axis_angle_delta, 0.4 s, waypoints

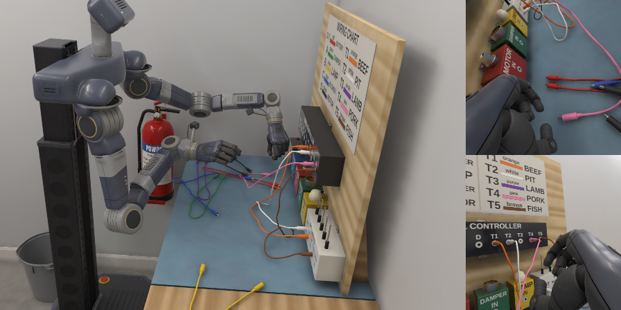R 491 -74 193, 93 2 -37, 29 -67 68, 12, tips 17 28 106, 18 65 108, 6 44 74, -10 40 66, -22 39 59. L 628 205 72, -1 -1 -100, -28 96 -1, 10, tips 18 -29 106, 18 -64 108, 7 -44 74, -10 -40 66, -22 -39 60. Base. Camera 464 -1363 786, 0 91 -41, 100 3 7

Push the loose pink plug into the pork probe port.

right position: 0.0 0.0 0.0; gripper: 1.1; thumb: 0.0 0.0 0.0; index: 0.0 0.0 0.0; middle: 0.0 0.0 0.0; ring: 0.0 0.0 0.0; little: 0.0 0.0 0.0
left position: 1.3 0.0 -0.6; rotation: 0.53 -0.84 0.11 0.6; gripper: 0.9; thumb: 0.0 0.0 0.0; middle: 0.0 0.0 0.0; ring: 0.0 0.0 -0.1; little: 0.0 0.0 0.0
base: 0.0 0.0 0.0
